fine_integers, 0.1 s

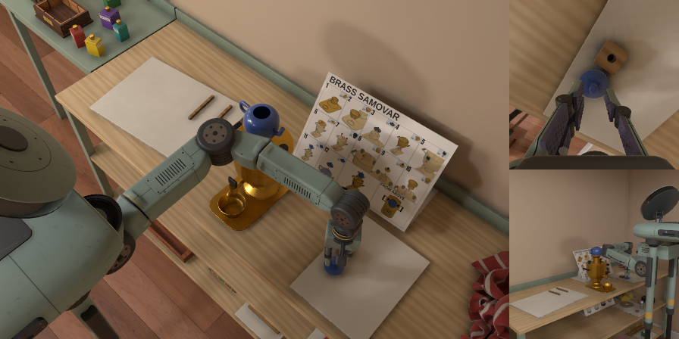R 650 -378 76, 0 0 -100, 54 -84 0, 30. Base. Camera 69 -634 1311, 42 40 -81, 68 -73 -1
65002,-37829,7589,30126,8882,47,3025,0,0,0

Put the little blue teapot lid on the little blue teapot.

65002,-37829,6789,30119,8893,43,2625,1,4,0
